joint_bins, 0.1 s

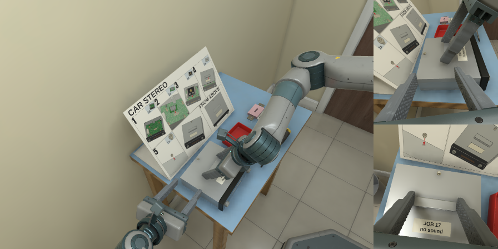R joints 70 11 -90 105 -142 94 94, 620 41 72, 52 -2 -85, -4 -100 1, 79. L joints 34 37 -28 86 102 -74 114, 641 168 99, 9 -88 -47, -99 -10 0, 70. Torso joints 712. Base. Camera 406 423 815, 40 -50 -77, -82 -56 -7

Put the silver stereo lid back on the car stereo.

128 128 128 128 128 128 128 138 128 128 128 128 128 128 128 140 128 128 128 128
